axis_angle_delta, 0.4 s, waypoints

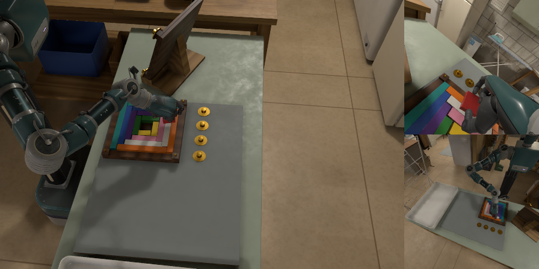R 527 -66 82, 8 11 -99, 98 18 10, 24, tips 17 20 107, 18 73 108, 7 45 64, -10 42 57, -22 41 52. Base. Camera 750 -902 1144, -7 59 -81, 99 12 -1

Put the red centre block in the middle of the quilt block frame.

position: -7.4 -1.6 -1.3; rotation: 0.28 -0.18 -0.94 8.7; gripper: 0.9; thumb: 0.1 1.2 -0.4; index: 0.2 -1.2 -0.5; middle: 0.0 0.0 -0.1; ring: -0.1 0.1 -0.1; little: 0.0 0.1 0.0
base: 0.0 0.0 0.0
